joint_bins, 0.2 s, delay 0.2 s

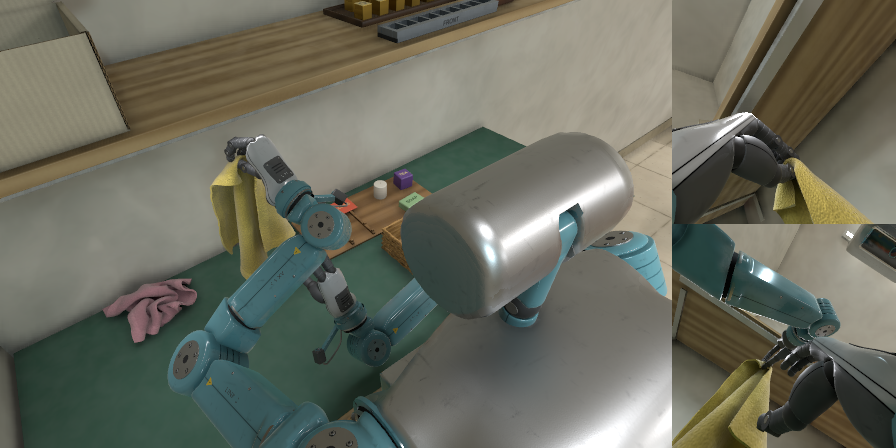R joints 64 5 -101 95 -88 -93 99, 471 87 238, 95 21 24, -24 -5 97, 70, tips 15 4 124, 21 89 125, 4 89 125. L joints 76 17 -56 120 -35 -95 52, 586 116 413, 91 26 -31, -30 -9 -95, 0, tips 14 -36 125, 25 -49 125, 4 -50 126. Torso joints 252. Base. Camera -37 298 794, 64 -38 -66, -55 -83 -6

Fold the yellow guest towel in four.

129 126 129 114 124 127 140 217 128 125 128 128 131 128 128 131 128 128 128 128 128 128 128 128 0 128 128 128 128 128 128 128 128 128 128 128 128 128
